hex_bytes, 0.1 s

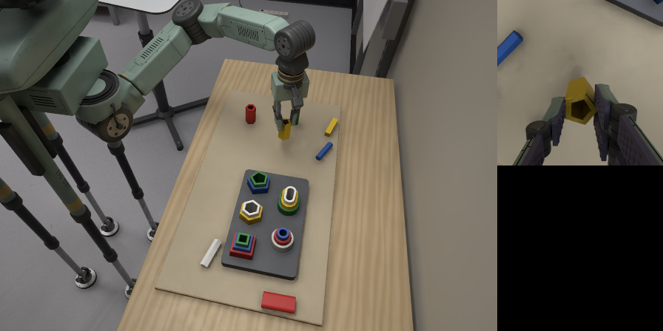R 103 694 704, 0 100 0, -98 0 -18, 27. Base. Camera 820, 0 79 62, 100 0 0

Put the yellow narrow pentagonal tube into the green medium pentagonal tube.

8FF8A07C97F97F88C3DA8800800800
